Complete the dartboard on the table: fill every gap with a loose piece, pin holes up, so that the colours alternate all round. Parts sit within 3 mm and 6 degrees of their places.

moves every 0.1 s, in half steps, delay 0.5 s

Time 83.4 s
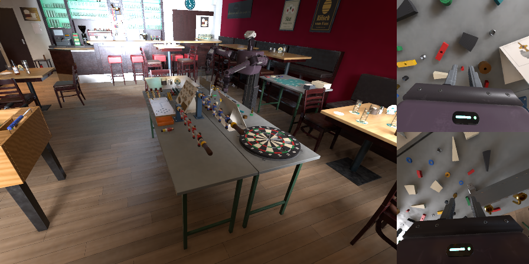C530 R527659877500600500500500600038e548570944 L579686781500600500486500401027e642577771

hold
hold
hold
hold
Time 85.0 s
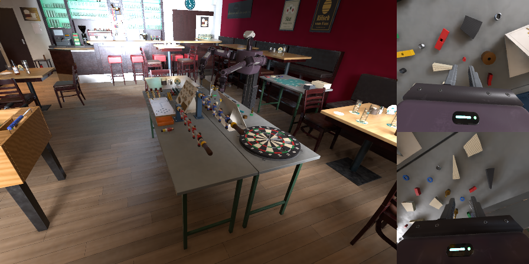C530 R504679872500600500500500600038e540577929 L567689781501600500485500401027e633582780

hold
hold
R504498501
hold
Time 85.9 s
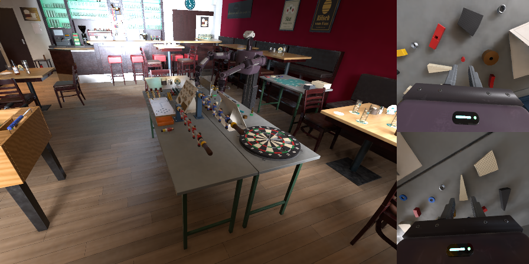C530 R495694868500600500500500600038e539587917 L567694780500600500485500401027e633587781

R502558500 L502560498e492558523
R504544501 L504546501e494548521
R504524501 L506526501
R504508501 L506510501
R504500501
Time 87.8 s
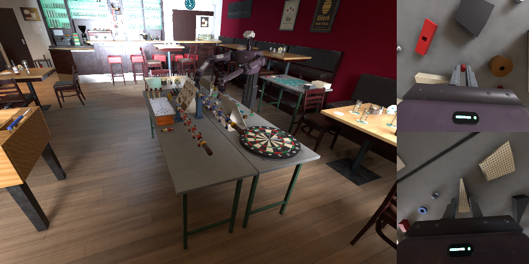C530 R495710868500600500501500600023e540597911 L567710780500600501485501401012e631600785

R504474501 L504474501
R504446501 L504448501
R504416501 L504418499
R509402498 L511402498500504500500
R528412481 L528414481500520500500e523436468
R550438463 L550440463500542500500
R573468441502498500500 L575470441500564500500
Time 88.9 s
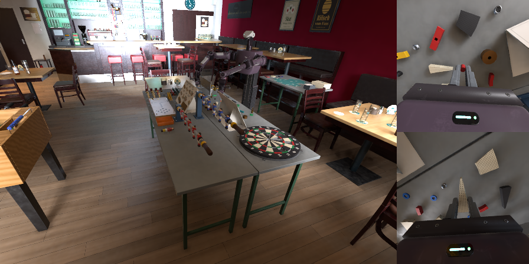C530 R500688864500600500501500600023e539584919 L572687776500600500469500405012e639582775

R596500425500498500500 L521500488500518500500e514514492
R596500425 L504498499498506500500e498510500
R596500425498498500500
R596498423
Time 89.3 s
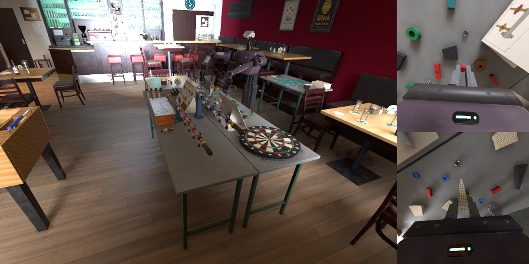C530 R520686847500600500499500600023e539583911 L590686761499600501423500437012e656579765

R596498423500498500500
R596498423500496500500
R596498423
R594500425500498500500
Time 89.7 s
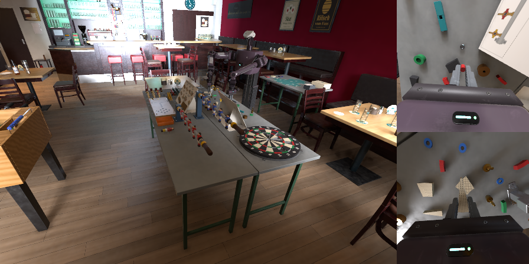C530 R538686832500600501498500600023e542584897 L593686760500600500417500444012e658580763

R589498428500498500500
R574498443
R552498463
R523498484
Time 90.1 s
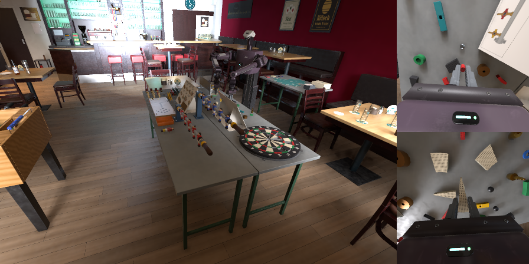C530 R562687812500600500495500600023e549588879 L593687760500600500417500444012e658580763

R504498499
R499498504
hold
hold
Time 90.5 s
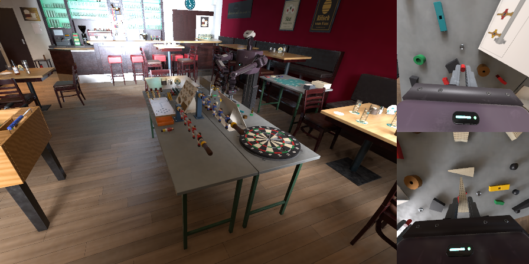C530 R578687799500600501494499600023e560590865 L593687759500600500418500443012e658580763

hold
R499498504
hold
hold
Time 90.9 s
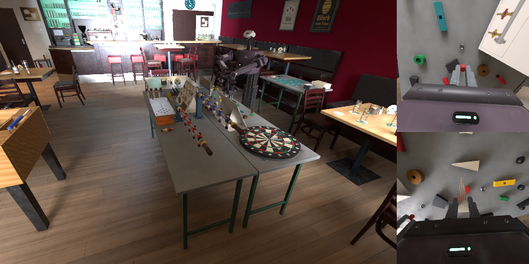C530 R579686798500600500494500600023e561590865 L593686760500600500417500443012e658580763

hold
hold
B500501500
B501504500
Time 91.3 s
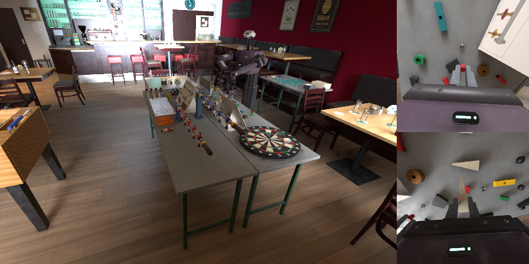C530 R579686798500600500494500600023e561590865 L593687759500600500418500443012e658580763

B503508500
B504512500
B505516500
R502500500 B506520500
B508524500
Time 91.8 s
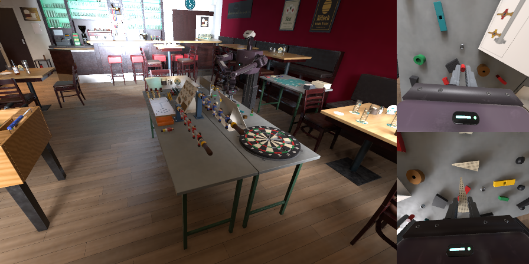C530 R579686798500600500494500600023e561590864 L593686759500600500417500443012e659580763

B509528500
B510532500
B511535500
B512538500
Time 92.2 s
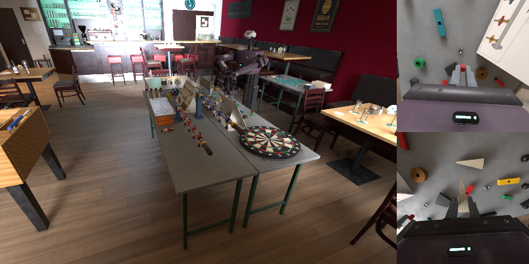C530 R581686793500600500494500600023e564590858 L595687754500600500417500443012e661580756

B513542500
B514545500
B515548499
B516550500
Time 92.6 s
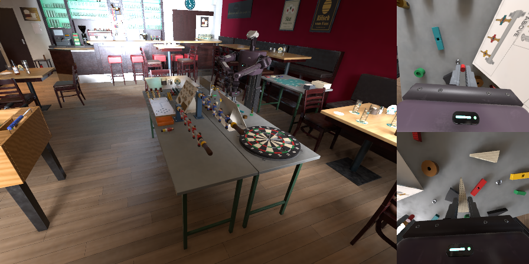C530 R587687780500600500494500600023e569590844 L600686741500600500417500444012e667580743

B517553500
B518555500
B518557499
B518558500
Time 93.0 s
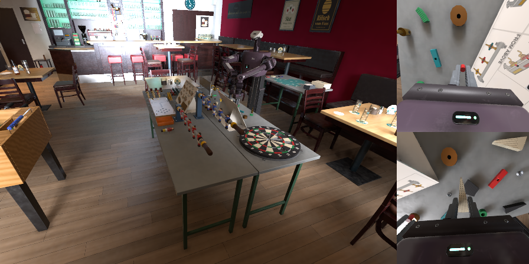C530 R594687762500600500494500600023e578590826 L608686723500600500417500444012e675580724

B519560500
B520562500
B520563500
B520563500
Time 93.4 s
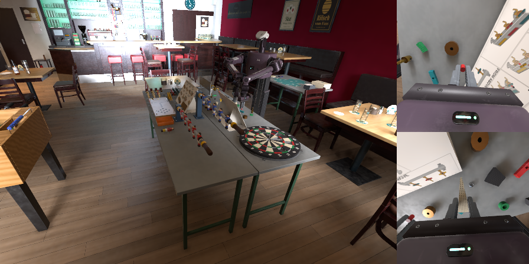C530 R605687736500600500495500600023e587590802 L619687697500600500417500444012e685580701

B520564500
L501498504 B520565499
B520564499
B520563500
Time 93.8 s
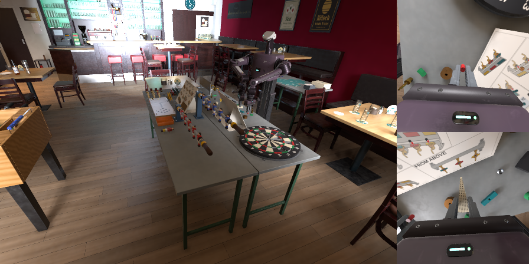C530 R615686713500600500495500600023e599590776 L629686674500600500417500444012e696580674

B520563500
B520563500
B520562500
B519560500
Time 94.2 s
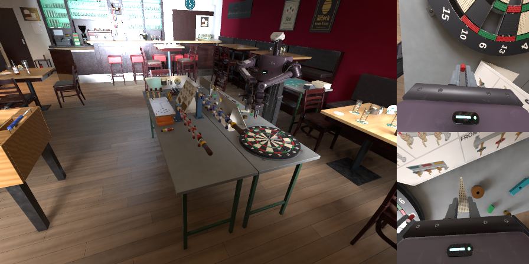C530 R627687686500600500495500600023e610590749 L641687647500600500417500444012e708580647

B518558500
B518556500
B517555500
B517552500
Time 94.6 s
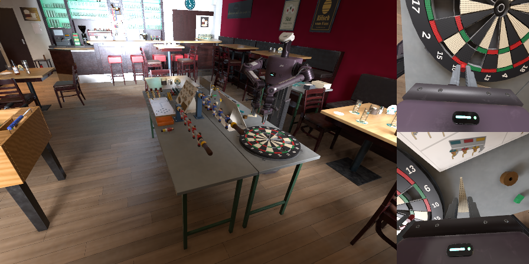C530 R640687656500600500495500600023e622590722 L654687617500600500417500444012e719580620

B516550499
B515547499
B514544500
B513541500
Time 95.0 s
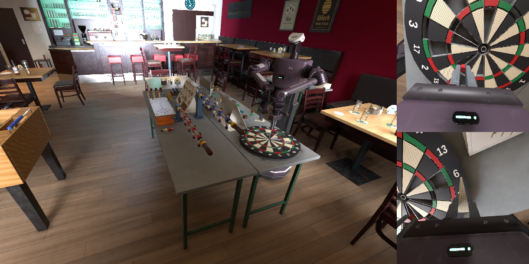C530 R649686634500600500495500600023e632590698 L663687595500600500417500444012e730580596

B512538500
B511534500
B510531500
B508527500
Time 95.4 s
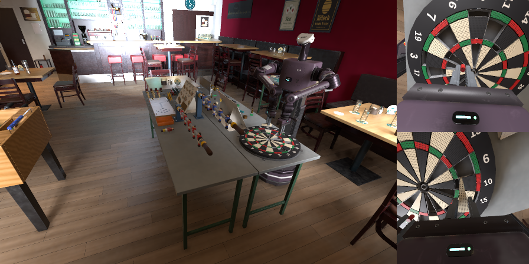C530 R658687613500600500495500600023e641590678 L671687574500600500417500444012e738580576

B507523500
B506519500
B505516500
B504512500
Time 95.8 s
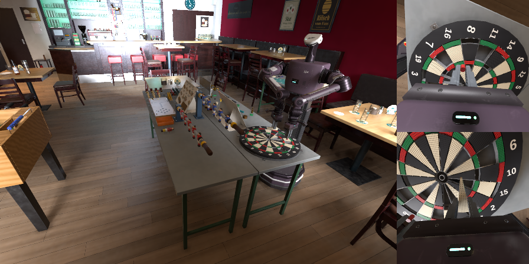C530 R664687597500600500495500600023e647590663 L678687558500600500417500444012e744580560

B502508500
hold
hold
hold
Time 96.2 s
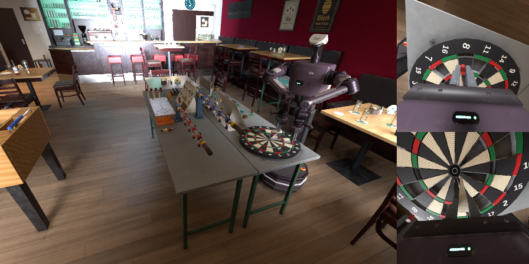C530 R669687587500600500495500600023e651590654 L683687548500600500417500444012e748580552

hold
hold
hold
hold
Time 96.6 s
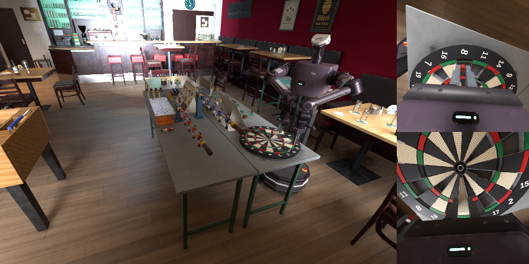C530 R670687585500600500495500600023e652590652 L684687546500600500417500444012e749580550

hold
hold
hold
R504518501
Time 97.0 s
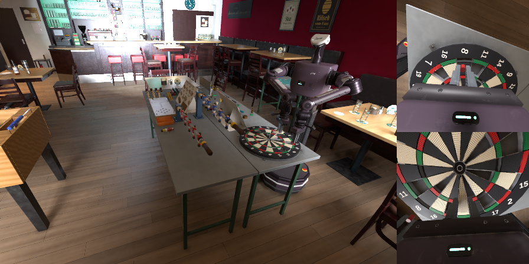C530 R670687586500600500495500600023e652590652 L683687547500600500417500444012e749580550

R508540500500498500500
R508550500
R502546500
R501534504
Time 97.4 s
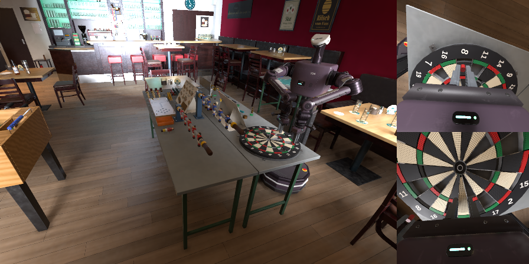C530 R670687586500600500495500600023e652590652 L683687547500600500417500444012e749580550

R499520504
hold
hold
R502498502
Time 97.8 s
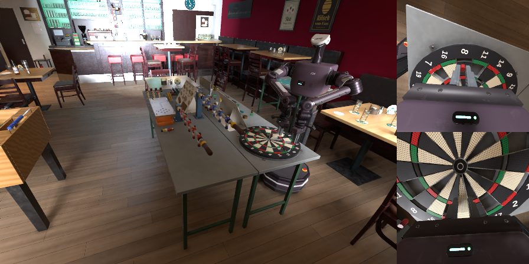C530 R671696585500600501494499600023e655596650 L683687546500600500417500444012e749580550

hold
R501500504
R499504504
R499510504
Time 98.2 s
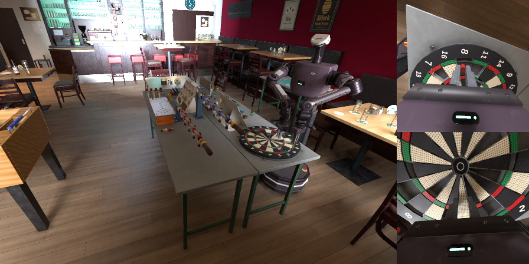C530 R671699585500600500494500600023e655598650 L683687547500600500417500444012e749580550

R501514504
R501516504
R502516502
R500514502
R502508502
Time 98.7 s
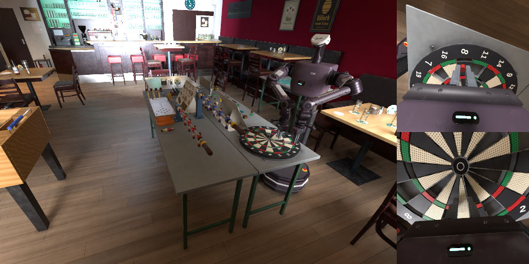C530 R671701585500600500494500600023e656598650 L683687547500600500417500444012e749580550

hold
hold
hold
hold
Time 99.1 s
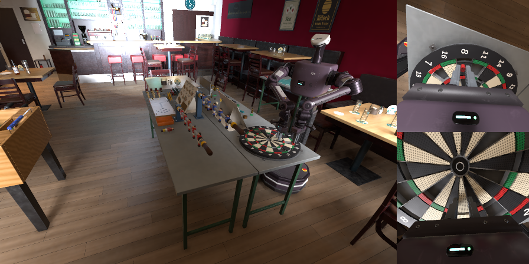C530 R671704585500600500494500600023e657601649 L683687547500600500417500444012e749580550

R501498504500500500511
hold
hold
hold
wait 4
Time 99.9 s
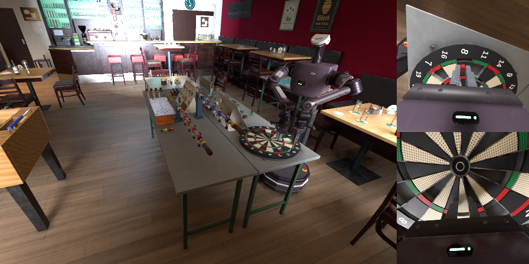C530 R671705585500600500494500600029e657601649 L683687547500600500417500444012e749580550

hold
hold
R499500504
hold
R499498504
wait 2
R499476506498500500504 L486498522500510500500
R491450517498506500500 L467498543500524500500
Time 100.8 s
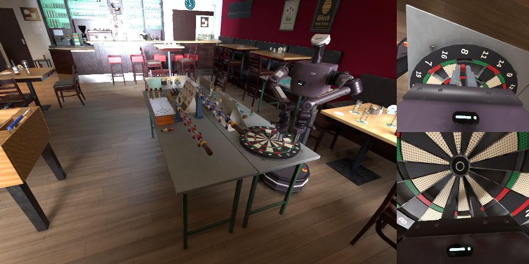C530 R671705585500600500494500600034e657601649 L683687547500600500417500444012e749580550

R461426554500528500500 L444498569498538500500
R433416595500552500500e417456590 L428496588498548500500
R414436620500570500500 L420496599500552500500
R412468628500582498500 L422500599500552500500
R422490617500586498500 L427514592500552500500
R435498602500586500500 L433526581500548500500e423522581
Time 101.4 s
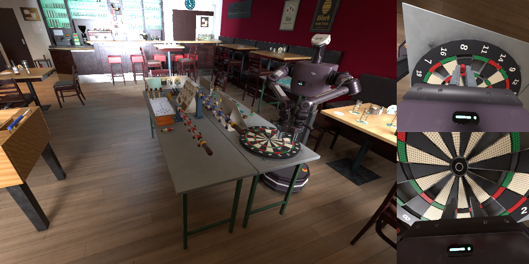C530 R669698587500600500499500600035e649596656 L679687552500600500411500455012e742580554

R451500584502586500500e482492582 L454542556500534502500
R464500568502582500500e489482559 L475552532500518502500e470546547
R479498543500566500500e495492538 L494544511e488550522
R491500525500544498500 L504528501e496536509
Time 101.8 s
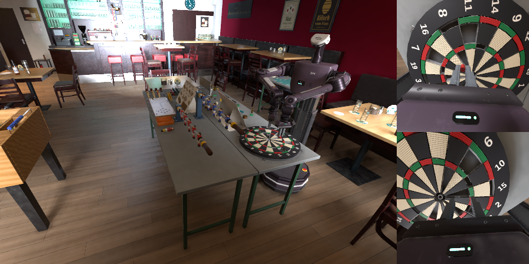C530 R650687613500600499551500586038e634593684 L661687573500600500400500493012e724582567

R496496509500522500500
L504502499500500500500
hold
R504500501502500500500
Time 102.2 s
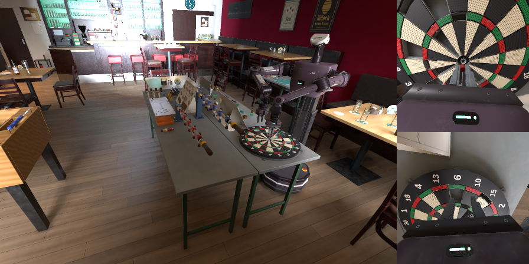C530 R640687630500600499592500539038e631591699 L651697584501600500401501515012e716590578

hold
R504498499500500500500
hold
R502498500
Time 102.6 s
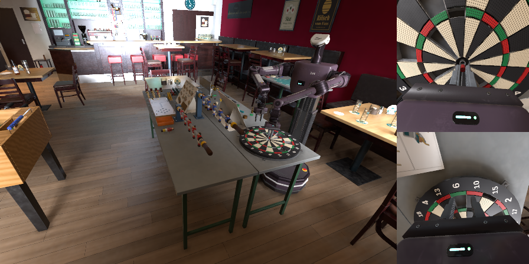C530 R639687632500600499597500525038e631591701 L651699584500600500401500515012e716591578

R502498498
L504498499
R504498499
hold
